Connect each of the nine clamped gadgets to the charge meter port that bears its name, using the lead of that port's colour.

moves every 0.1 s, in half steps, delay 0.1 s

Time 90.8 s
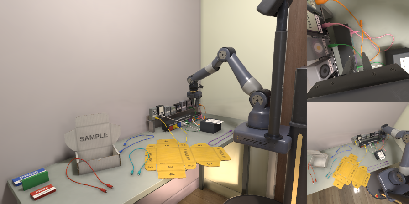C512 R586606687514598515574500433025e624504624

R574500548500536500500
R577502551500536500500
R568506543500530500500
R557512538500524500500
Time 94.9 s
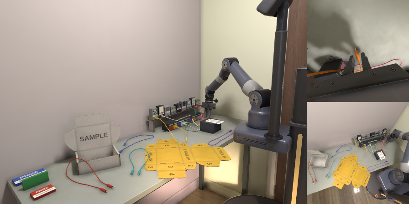C512 R610636701489599489571500429022e637521648

hold
hold
R501498498500500500478
hold
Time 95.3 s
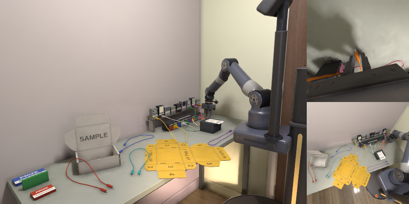C512 R610638701489599489571500429022e637522648

hold
hold
hold
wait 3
R502478497
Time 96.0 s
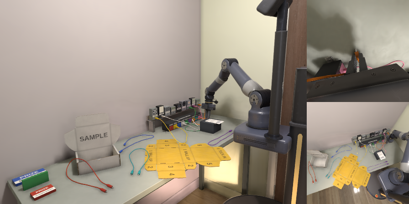C512 R610638701489599489571500429010e637522648

R504458495503498500500
R506450489504486498500
R506458482504474495500
R507466470506468495500
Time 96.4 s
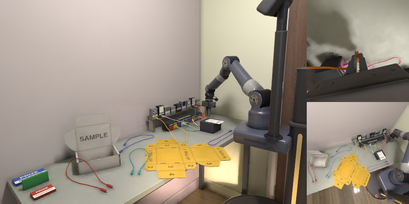C512 R611630699491599490576500434010e637516644

R508474463509466494500
R506480462509464494500
R502482464509464494500
R501484466508466496500
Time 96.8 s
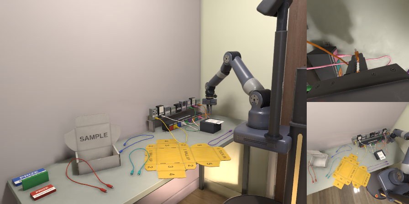C512 R612625693497600494588500453010e637510638

R501484466508466496500
R498486466510464497500
R491486468510464497500
R487490470508466499500
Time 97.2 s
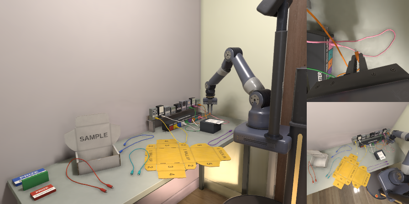C512 R612622685501600502598500482010e636502629

R483494472510466500500
R478496476510466500500
R471500478510464500500
R469504484510464503500
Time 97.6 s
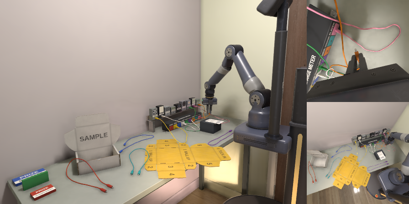C512 R608621680500600508600500505010e635499625

R468506486510466503500
R466510492510466503500
R466514495509466504500
R467518500509466504500
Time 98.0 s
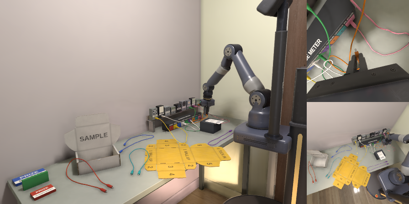C512 R600622677495599515595500531010e632499622

R466522505509464504500
R468526509508464506500
R470528513508466506500
R471528516508468506500
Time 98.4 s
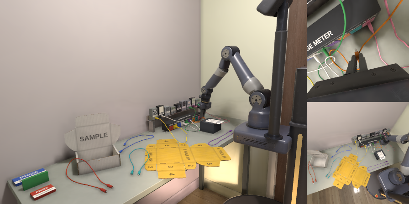C512 R593627678487597519583500555010e629502625

R471530516506472505500
R471528518504484505500
R474520521502494504500
R485510514
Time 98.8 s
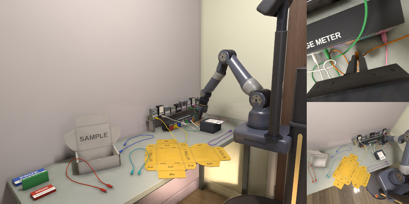C512 R586634683480596520571500570010e624509631

R495504504500500500500
hold
hold
R496498502
